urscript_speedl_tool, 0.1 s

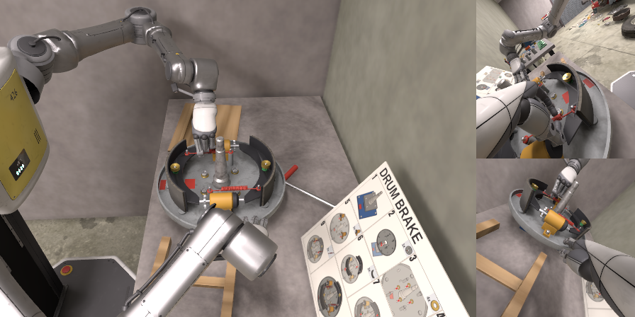R 22 724 472, 1 100 2, 11 -2 99, 39, tips 31 105 101, 29 155 105, 5 165 111, -19 156 105. L -104 676 814, 0 100 0, -8 0 100, 2, tips 18 -38 122, 19 -65 123, 7 -48 67, -11 -47 60. Base. Camera 804, 0 65 76, 100 0 0

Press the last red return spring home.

speedl(in_tool([0.000, 0.000, 0.000, 0.00, 0.00, 0.00]), a=5) # right
rq_move(162) # right
set_thumb([0.000, 0.000, 0.000]) # right
set_index([0.000, 0.000, 0.000]) # right
set_middle([0.000, 0.000, 0.000]) # right
set_ring([0.000, 0.000, 0.000]) # right
speedl(in_tool([0.000, 0.000, 0.000, 0.00, 0.00, 0.00]), a=5) # left
rq_move(229) # left
set_thumb([0.000, 0.023, -0.004]) # left
set_index([-0.006, -0.023, -0.004]) # left
set_middle([0.000, 0.010, 0.056]) # left
set_ring([0.000, 0.014, 0.049]) # left
set_base([0.000, 0.000, 0.00])
